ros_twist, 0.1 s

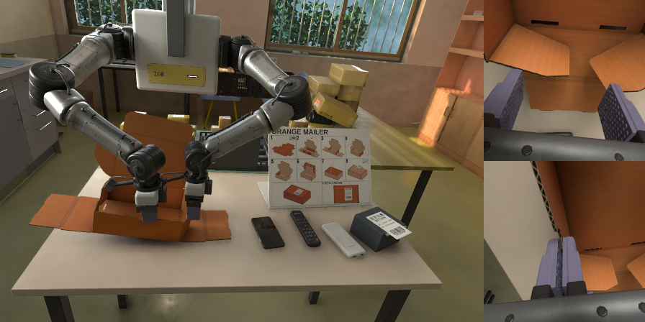R 543 -23 902, 1 0 -100, -100 -8 -1, 3. L 467 97 886, 0 -1 -100, -100 3 0, 82. Base. Camera 1216 137 1436, -88 11 -45, 7 99 9

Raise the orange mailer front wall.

right_twist: {linear: {x: -0.029, y: -0.142, z: 0.003}, angular: {x: 0.10, y: 0.01, z: 0.75}}
right_gripper: {position: 0.000}
left_twist: {linear: {x: 0.000, y: 0.000, z: 0.000}, angular: {x: 0.00, y: 0.00, z: 0.00}}
left_gripper: {position: 0.082}
cmd_vel: {linear: {x: 0.000, y: 0.000}, angular: {z: 0.00}}
